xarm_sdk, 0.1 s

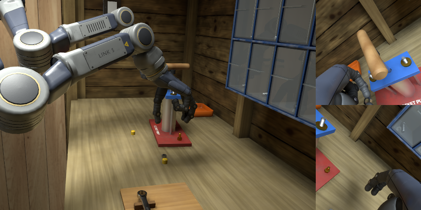R 598 -100 133, 0 0 -100, 98 19 0, 65, tips 15 7 124, 24 86 125, 6 87 125, -10 40 67, -22 39 60. L 579 163 182, 0 0 -100, -98 -20 0, 2, tips 18 -34 106, 19 -58 108, 6 -45 63, -10 -43 56, -22 -42 50. Base. Camera 429 -817 377, 17 95 -27, 99 -16 5
right.set_servo_cartesian([598.0, -100.2, 133.1, -180.0, 0.1, 100.8])
right.set_gripper_position(574)
right.move_thumb(15.0, 7.0, 124.4)
right.move_index(23.7, 86.4, 125.4)
right.move_middle(5.8, 87.2, 125.3)
right.move_ring(-9.8, 40.0, 66.5)
right.move_little(-21.6, 39.0, 60.0)
left.set_servo_cartesian([578.9, 162.9, 182.0, -179.9, 0.0, -78.2])
left.set_gripper_position(19)
left.move_thumb(17.8, -33.9, 106.1)
left.move_index(19.4, -57.5, 108.1)
left.move_middle(6.0, -44.6, 62.6)
left.move_ring(-10.1, -43.3, 55.6)
left.move_little(-22.0, -42.1, 50.4)
base.move(0.0, 0.0, 0.0)

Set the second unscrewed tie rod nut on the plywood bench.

right.set_servo_cartesian([598.2, -99.9, 133.1, -180.0, 0.1, 100.8])
right.set_gripper_position(573)
right.move_thumb(15.1, 6.8, 124.4)
right.move_index(23.7, 86.5, 125.3)
right.move_middle(5.9, 87.1, 125.3)
right.move_ring(-9.8, 40.0, 66.8)
right.move_little(-21.2, 39.8, 59.6)
left.set_servo_cartesian([543.8, 165.2, 161.6, -179.9, 0.0, -79.7])
left.set_gripper_position(0)
left.move_thumb(18.7, -40.9, 103.1)
left.move_index(20.3, -49.7, 103.9)
left.move_middle(6.0, -44.6, 62.5)
left.move_ring(-10.2, -43.6, 55.5)
left.move_little(-21.6, -42.1, 50.3)
base.move(0.0, 0.1, 0.0)
